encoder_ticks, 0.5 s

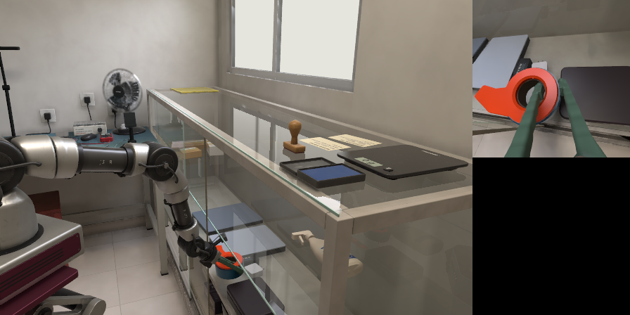R joints 23 95 1 70 9 -34 -3, 682 -290 105, 65 -36 -67, -49 -87 -1, 31. Torso joints 122. Camera -399 -757 902, 88 38 -29, 40 -92 0
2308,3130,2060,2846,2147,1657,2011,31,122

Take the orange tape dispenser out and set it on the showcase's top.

2361,3006,2059,3097,2174,1598,2033,21,122
